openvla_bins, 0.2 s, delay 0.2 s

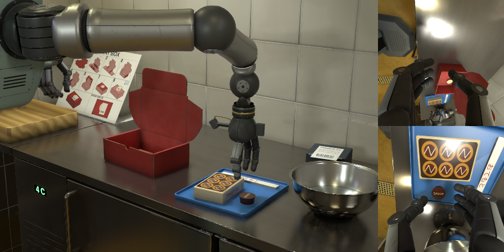R 142 115 1539, -1 96 28, 39 -25 89, 53, tips 0 -36 145, 23 34 146, 0 35 146, -23 35 147. L -419 -116 1864, 28 91 31, 57 -41 71, 29, tips 0 24 145, 23 -22 147, 0 -23 146, -23 -23 146. Base. Camera 632, 0 -96 -28

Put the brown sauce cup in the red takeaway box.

130 129 128 128 129 127 107 128 128 128 128 128 128 128 128 128 128 128 128 128 128 128 128 128 128 60 128 128 128 128 128 128 128 128 128 128 128 128 128 128 128
